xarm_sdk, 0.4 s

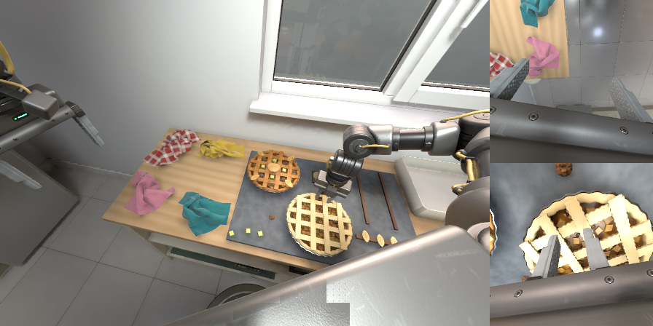R 384 -415 94, 0 0 -100, -69 -72 0, 33. L 437 239 469, 1 0 -100, -70 71 0, 110. Base. Head -16 50. Camera 124 -22 731, 62 -18 -77, -28 -96 0
right.set_servo_cartesian([383.7, -414.7, 94.1, -179.9, 0.1, -43.5])
right.set_gripper_position(253)
left.set_servo_cartesian([437.1, 238.9, 468.9, -179.8, 0.4, -135.2])
left.set_gripper_position(850)
base.move(0.0, 0.0, 0.0)
head.move(-16.0, 50.0)

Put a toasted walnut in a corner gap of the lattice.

right.set_servo_cartesian([431.8, -470.1, 85.0, -180.0, -0.3, -56.7])
left.set_servo_cartesian([437.5, 239.2, 469.0, -179.8, 0.4, -135.2])
base.move(0.1, 0.0, 0.0)
head.move(-16.1, 49.9)
